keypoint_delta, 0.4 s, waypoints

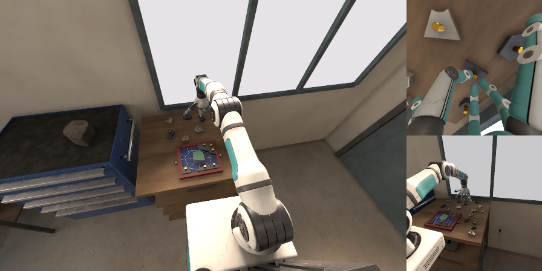R -10 746 780, 0 100 0, 11 0 99, 19, tips 0 -18 146, 113 -37 129, 10 14 146, -10 14 147, -112 -37 130. Base. Camera 804, 0 79 62, 100 0 0

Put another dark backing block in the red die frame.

R500519499499500497501500506t500500500i501500500m500500500r500500500l500500500 B500500500
